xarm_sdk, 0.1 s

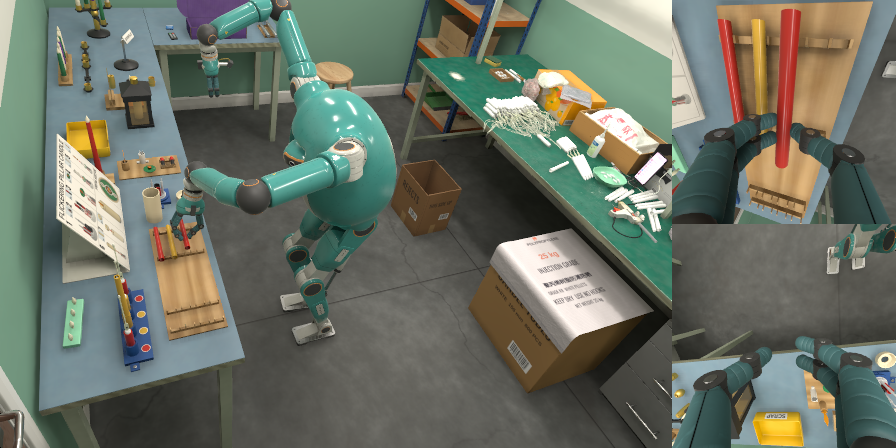R 359 -429 285, -8 -12 -99, 6 99 -12, 26, tips 0 -22 145, 12 21 146, -12 21 146. L 543 126 68, 23 15 -96, -97 -5 -24, 11, tips 0 14 145, 12 -14 146, -12 -14 146. Base. Camera 605 1335 1260, -33 -66 -67, -94 32 14
right.set_servo_cartesian([358.8, -428.7, 284.9, -172.9, -4.3, 176.1])
right.set_gripper_position(173)
right.move_thumb(0.0, -22.0, 145.3)
right.move_index(11.5, 20.7, 146.3)
right.move_middle(-11.5, 20.7, 146.3)
left.set_servo_cartesian([542.8, 126.1, 68.4, -165.9, 8.0, -85.1])
left.set_gripper_position(73)
left.move_thumb(0.0, 14.0, 145.2)
left.move_index(11.5, -13.9, 146.1)
left.move_middle(-11.5, -14.1, 146.2)
base.move(0.0, 0.0, 0.0)

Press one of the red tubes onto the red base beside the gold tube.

right.set_servo_cartesian([358.9, -428.8, 285.0, -172.9, -4.3, 176.1])
right.set_gripper_position(175)
right.move_thumb(0.0, -22.5, 145.1)
right.move_index(11.5, 21.0, 146.3)
right.move_middle(-11.5, 21.0, 146.3)
left.set_servo_cartesian([543.1, 126.0, 72.0, -166.0, 8.0, -85.1])
left.set_gripper_position(0)
left.move_thumb(0.0, -1.3, 138.3)
left.move_index(11.5, -2.8, 141.4)
left.move_middle(-11.5, -1.2, 141.4)
base.move(0.1, 0.0, 0.0)
